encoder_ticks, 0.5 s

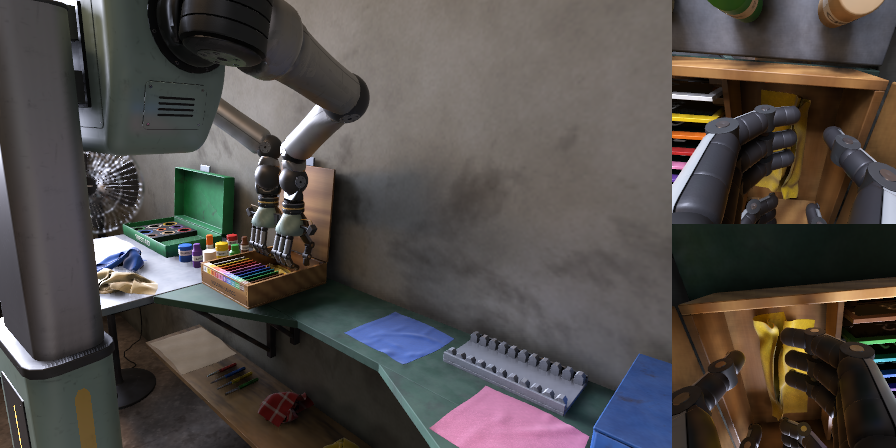R joints 78 -7 -115 67 -64 -2 -9, 490 75 60, -1 0 -100, -100 9 1, 38, tips 0 -47 145, 23 6 141, 0 8 141, -23 7 141. L joints 83 31 -120 91 -57 -6 -36, 501 192 59, -2 0 -100, 100 -9 -2, 25, tips 0 47 145, 23 4 137, 0 4 137, -23 4 137. Torso joints 886. Base. Camera -295 -742 454, 74 63 -24, 65 -76 2
2934,1971,745,2807,1321,2024,1941,38,0,-47,145,23,6,141,0,8,141,-23,7,141,2992,2398,688,3079,1394,1983,1643,25,0,47,145,23,4,137,0,4,137,-23,4,137,886,0,0,2048

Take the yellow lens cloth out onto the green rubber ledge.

2918,1963,738,2780,1329,2040,1920,31,0,-47,145,23,-1,139,0,1,139,-23,-1,139,2978,2390,685,3065,1398,1986,1638,25,0,47,145,23,4,137,0,4,137,-23,4,137,886,0,0,2048
